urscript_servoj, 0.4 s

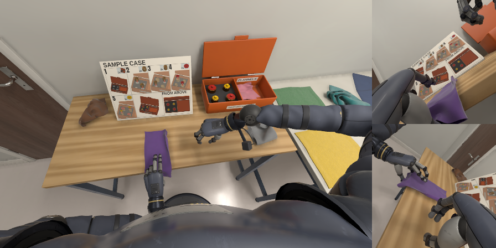R joints 63 63 -98 119 88 -28 -36, 375 -131 953, 3 14 -99, 17 97 14, 28, tips 15 25 124, 23 68 125, 6 69 125, -10 40 66, -22 39 60. L joints 11 29 -99 95 -83 -95 115, 324 84 858, 82 0 -57, -57 1 -82, 84, tips 15 3 124, 23 -95 127, 6 -97 125, -10 -40 66, -21 -39 59. Torso joints 830. Base. Head -8 58. Camera 118 -10 1526, 52 -7 -85, -14 -99 0
servoj([1.0991, 1.0925, -1.7104, 2.0822, 1.5372, -0.4866, -0.6231]) # right
rq_move(180) # right
set_thumb([0.015, 0.025, 0.124]) # right
set_index([0.023, 0.068, 0.125]) # right
set_middle([0.006, 0.069, 0.125]) # right
set_ring([-0.010, 0.040, 0.066]) # right
set_little([-0.022, 0.039, 0.060]) # right
servoj([0.1898, 0.5133, -1.7213, 1.6519, -1.4430, -1.6513, 2.0146]) # left
rq_move(31) # left
set_thumb([0.015, 0.003, 0.124]) # left
set_index([0.023, -0.095, 0.127]) # left
set_middle([0.006, -0.097, 0.125]) # left
set_ring([-0.010, -0.040, 0.066]) # left
set_little([-0.021, -0.039, 0.059]) # left
set_torso([0.830])
set_base([0.000, 0.000, 0.0000])
set_head([-0.1385, 1.0132])

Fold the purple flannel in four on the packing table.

set_thumb([0.015, 0.024, 0.124]) # right
servoj([0.1756, 0.5254, -1.7287, 1.6869, -1.4608, -1.6676, 1.9908]) # left
rq_move(54) # left
set_thumb([0.015, -0.006, 0.124]) # left
set_index([0.024, -0.104, 0.125]) # left
set_middle([0.006, -0.089, 0.125]) # left
set_ring([-0.010, -0.040, 0.065]) # left
set_base([0.000, 0.000, -0.0001])
